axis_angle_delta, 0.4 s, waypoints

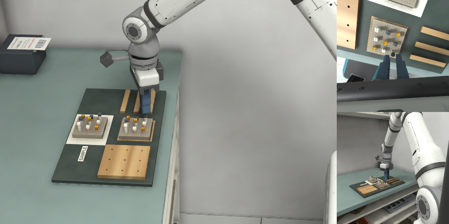R 623 -123 72, 1 0 -100, 52 -85 1, 12. Base. Camera 271 876 815, 23 -78 -58, -96 -27 -2

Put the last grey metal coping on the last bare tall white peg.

position: 0.2 0.2 2.8; rotation: -0.05 0.99 0.11 0.1; gripper: 5.4
base: 0.0 0.0 0.0
